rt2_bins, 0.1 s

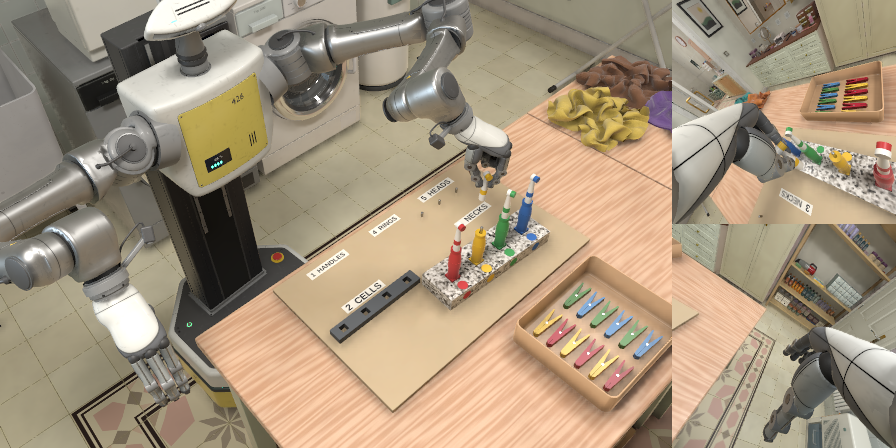R 553 -454 249, 0 0 -100, 98 -17 0, 104, tips 9 -10 133, 25 112 135, 7 113 135, -11 113 131. L 672 235 223, 2 2 -100, -77 -64 -2, 0, tips 17 -41 134, 18 -62 135, 7 -49 67, -11 -46 60. Base. Camera 1128 -572 1076, -51 45 -73, 70 71 -6

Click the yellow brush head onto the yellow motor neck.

0 128 128 128 128 128 128 0 128 128 128 128 128 128 128 128 128 128 128 128 136 116 125 128 127 124 255 128 128 128 128 128 128 128 128 128 128 128 128 128 128 128
